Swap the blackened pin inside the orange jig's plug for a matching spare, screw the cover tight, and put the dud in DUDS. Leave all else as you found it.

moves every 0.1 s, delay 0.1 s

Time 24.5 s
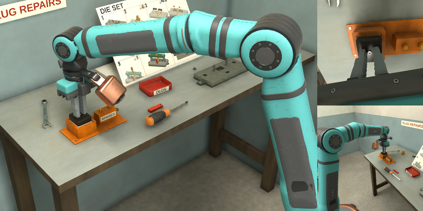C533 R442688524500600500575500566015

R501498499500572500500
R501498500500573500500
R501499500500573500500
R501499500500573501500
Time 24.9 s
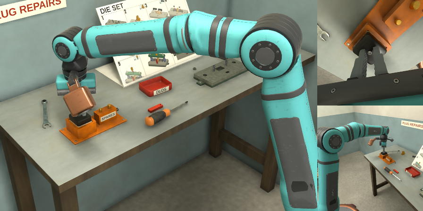C533 R442687524501600500599499490015

R501499500500573501500
R502498499500573501500
R502498500500573500500
R501498499500572500500
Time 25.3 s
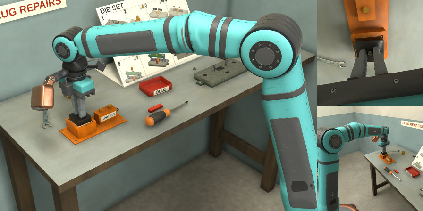C533 R442688524500600500559500419015

R501498500500572500500
R501499500501572500500
R502499500501573500500
R501499499501573500500
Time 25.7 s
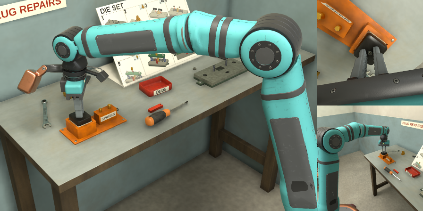C533 R442688524500600500480500402015

R501498499500573500500
R501498499500572500500
R501498500500572500500
R501499500501573500500
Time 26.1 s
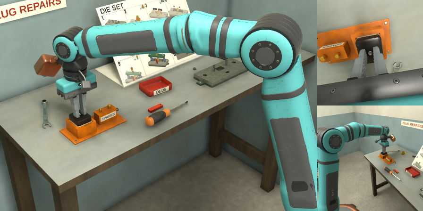C533 R442688524500600499414500449015

R501498500501573500500
R501498500500573500500
R501498500500572500500
R501499500500572499500
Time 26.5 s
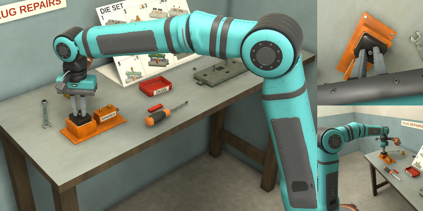C533 R442688524499600500405499530015

R501499499500573499500
R501499499500573499500
R501498500500573500500
R502498500499572500500
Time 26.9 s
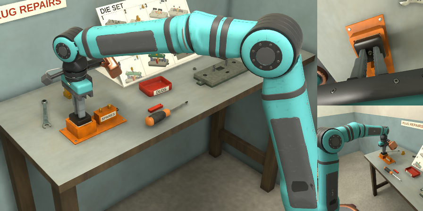C533 R442688524500600500459500591015

R501498500499560500500
R502499500499538500500
R501499500
hold
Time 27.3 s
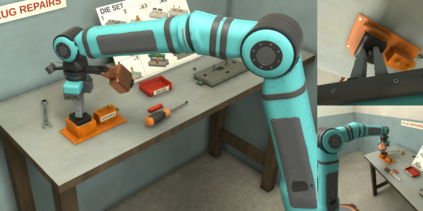C533 R442688524500600500520500598015

R501498500500500500485
hold
hold
hold
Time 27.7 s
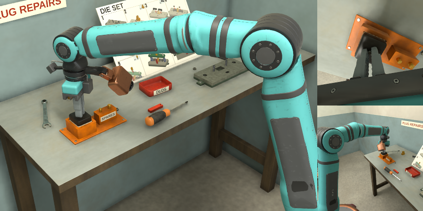C533 R442688524500600500522500598008

R501498500500488500500
R501498500500466500500
R501498500500444500500
R501498499501432501500
R501498499501428501500
